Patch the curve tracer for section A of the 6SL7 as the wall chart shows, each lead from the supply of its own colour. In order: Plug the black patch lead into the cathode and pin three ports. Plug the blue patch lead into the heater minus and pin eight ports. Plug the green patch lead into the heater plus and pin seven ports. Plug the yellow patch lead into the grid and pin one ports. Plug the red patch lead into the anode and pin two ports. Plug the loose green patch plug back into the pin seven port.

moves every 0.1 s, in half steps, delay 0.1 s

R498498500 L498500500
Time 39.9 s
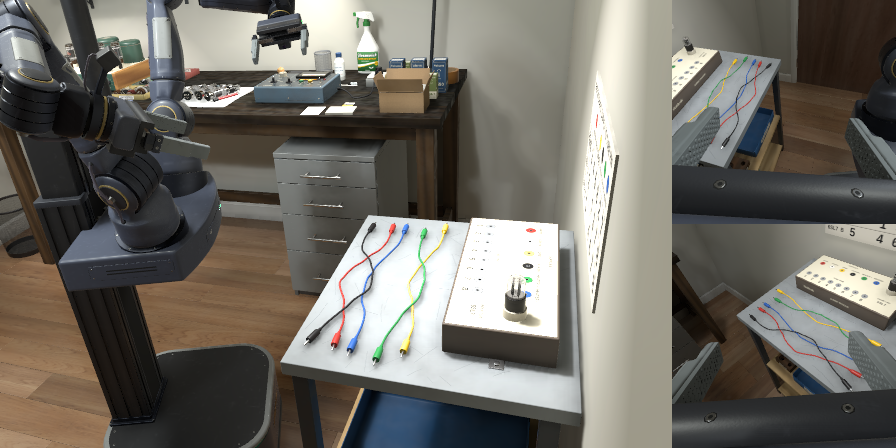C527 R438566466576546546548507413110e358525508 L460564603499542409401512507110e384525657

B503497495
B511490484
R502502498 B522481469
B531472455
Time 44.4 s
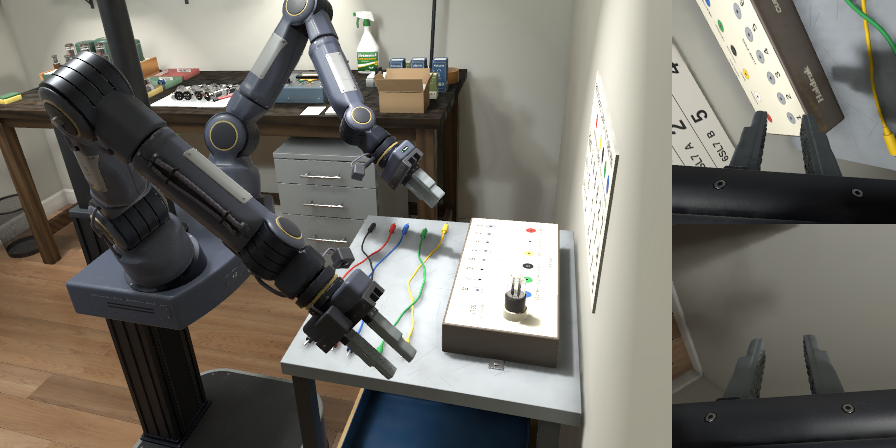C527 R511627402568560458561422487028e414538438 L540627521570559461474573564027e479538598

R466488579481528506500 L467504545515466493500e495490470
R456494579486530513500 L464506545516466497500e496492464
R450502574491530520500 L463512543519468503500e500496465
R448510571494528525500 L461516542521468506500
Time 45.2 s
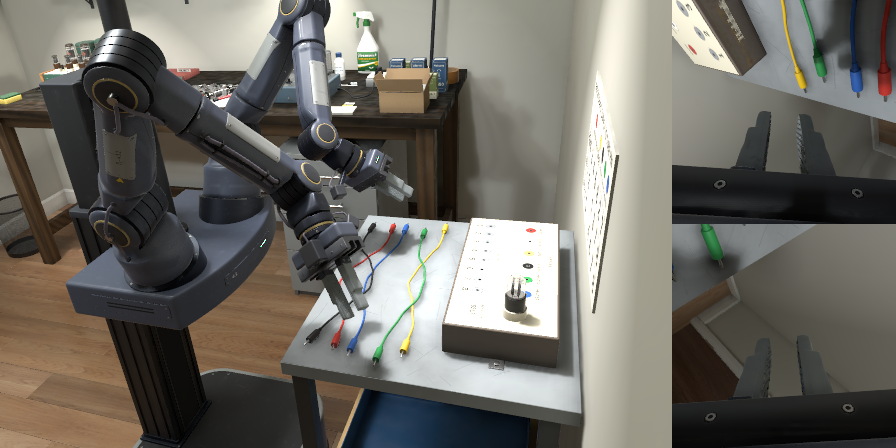C527 R495629431533565432573437475022e424535450 L527632538576564510446555563022e479537586

R461536544510514535500 L464530525520474521500
R463536543512512532500 L464532525520476523500
R464536539514512530500 L466530525518478523500
R464538537514510532500 L465530521516478523500
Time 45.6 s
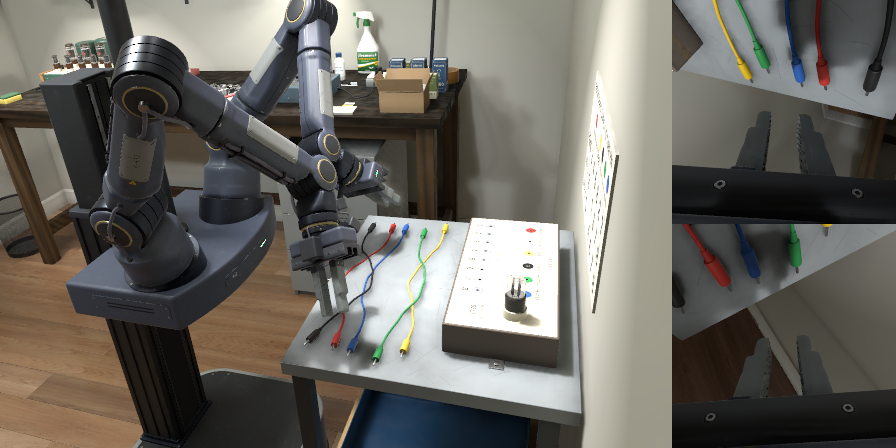C527 R487636441509576435583459463022e432538451 L519639544562571534427536558022e483540578

R464536537514510532500 L467528518516478523500
R466536537516510532500 L467528518517478525500
R466536537516508532500 L465528519517480525500
R469530532515508528500 L468526516515482524500
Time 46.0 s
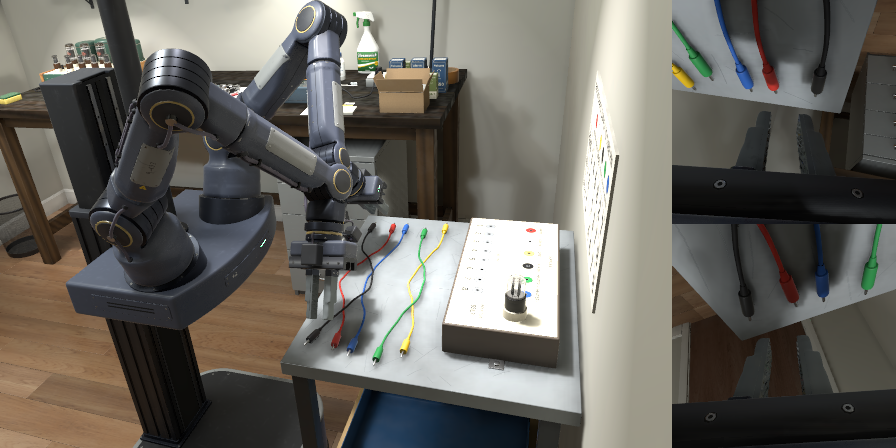C527 R479645449485582445587485453022e440543450 L512645548541575553413514548022e488546572

R481518520509506517500 L479514510509488515500
L492504503503496506500
hold
R498498500502500500500
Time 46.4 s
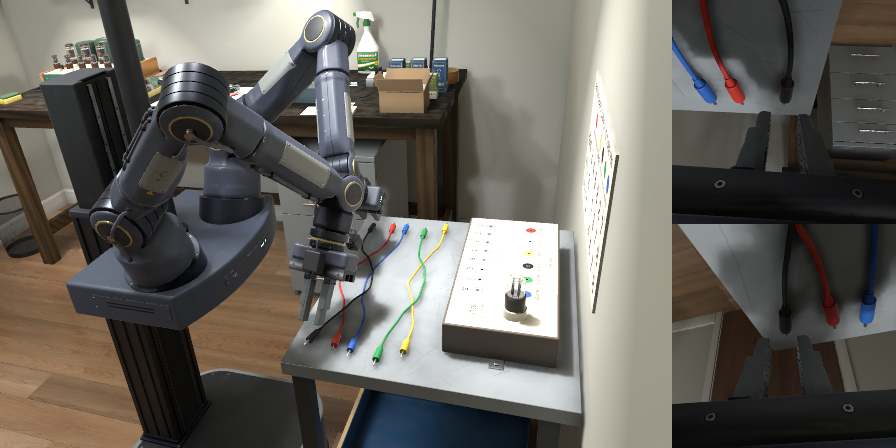C527 R475649454472583451586500449022e444547450 L508649550527574561409500541022e491550570

hold
R498498500500500500500
L498500500
R500506500498504500500 L498512500
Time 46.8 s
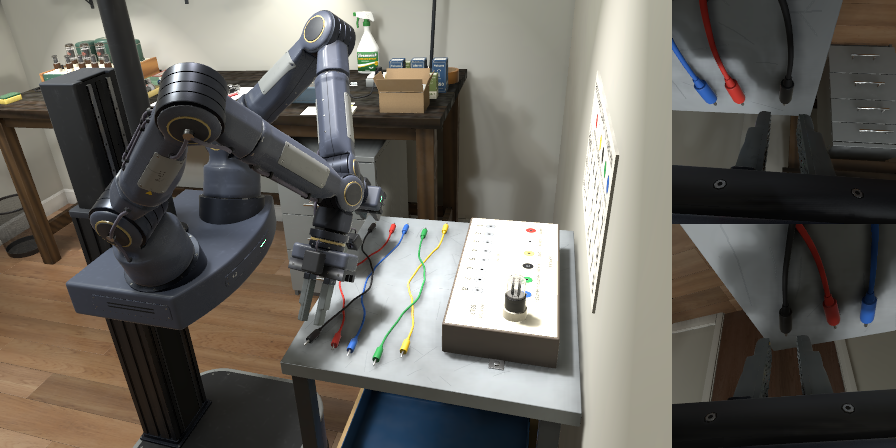C527 R475649454472583452586500450022e444547450 L508649550527574561409500541022e491550570

R502512498498508500500 L498524500
R502520498500508500500 L498526500
R500524498500506500500 L498520500
R498524500 L498516500
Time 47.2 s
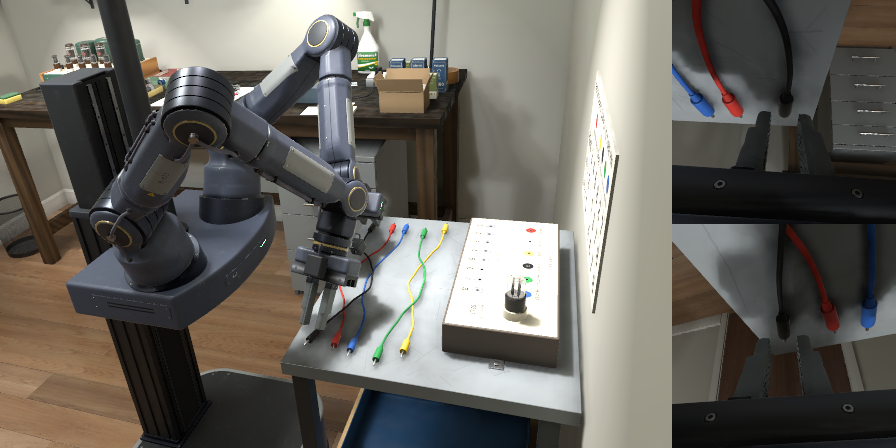C527 R476652453469583453584500446022e446549449 L508653550527574561409500541022e492552568

R498518500500502498500 L498510500
R498510500 L498504500
hold
hold
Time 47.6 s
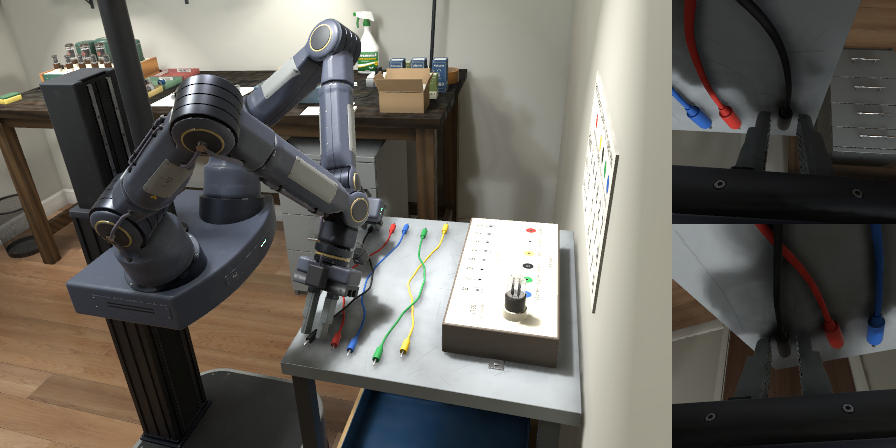C527 R476656453469583453583500444022e449552449 L508656550527574561409500541022e493554567

R498498500500500500478 L498498502500500500478
hold
hold
hold
hold
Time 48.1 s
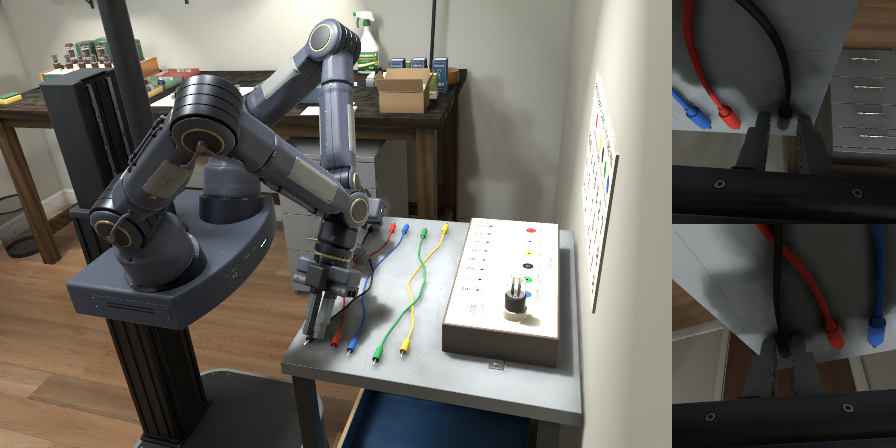C527 R476656453469583453583500444011e449552449 L507656550527574561409500541022e493554567

hold
hold
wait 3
R498496502
L498498500
